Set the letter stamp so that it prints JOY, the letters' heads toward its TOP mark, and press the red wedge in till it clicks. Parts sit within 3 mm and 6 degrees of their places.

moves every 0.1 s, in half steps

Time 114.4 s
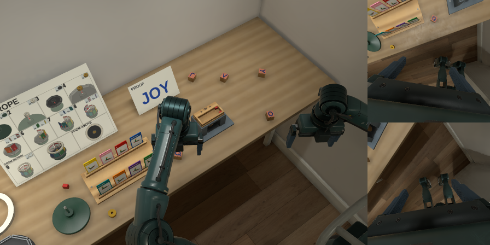C557 R589736382500600501600500503110e653715362 L493740377500600500600500503110e479703305

hold
B503501502
B510504507
B521508513
B531512519
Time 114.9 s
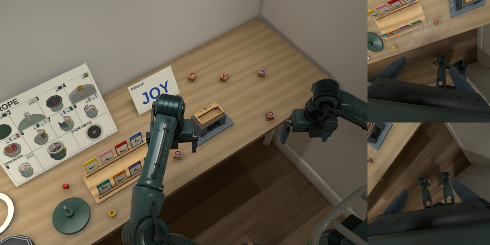C557 R584736387500600501600500505110e650715367 L488740380499600500600501506110e477703307

B540516525
B548519530
B554522534
B558524537
B560525539
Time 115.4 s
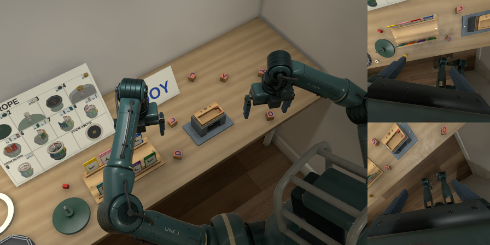C557 R557736413500600501598500518110e627715399 L463740393500600500598500519110e462703319

B560525539
B560524538
B558523537
B553521534
B546519530
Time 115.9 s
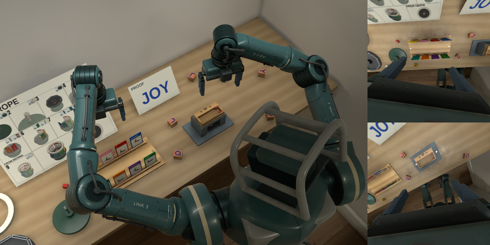C557 R524736436500600501595500531110e594715433 L433740404500600500595500532110e443703331

B539516525
B530512519
B520508513
B511504507
hold
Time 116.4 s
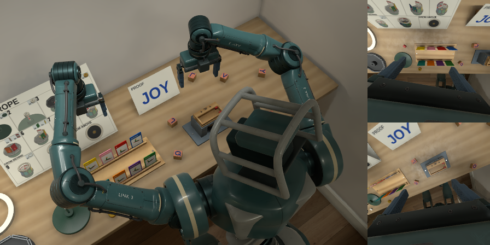C557 R510736444500600501593500536110e577715447 L421740407500600499593500537110e433703335

hold
hold
hold
hold
hold
hold
